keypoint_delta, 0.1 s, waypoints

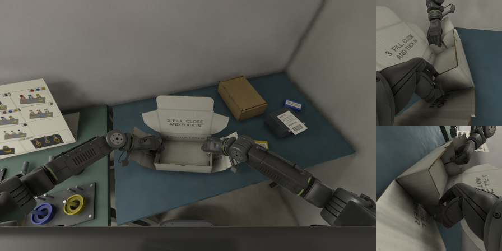R 96 667 328, 7 90 43, -99 0 16, 0, tips 14 33 90, 16 44 92, 6 38 52, -9 36 47, -18 35 42. L -130 666 305, 24 97 -1, -91 22 -34, 0, tips 11 -33 88, 16 -45 91, 5 -37 53, -9 -36 47, -18 -35 43. Base. Head 0 56. Camera 705, 0 83 56, 100 0 0

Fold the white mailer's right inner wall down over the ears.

R500499501505500499496500501t500498499i500501499m500500499r500500500l501499501 L500511501499500498499500498t506484491i504516488m500501500r500500500l500500500 B500500500 E503500
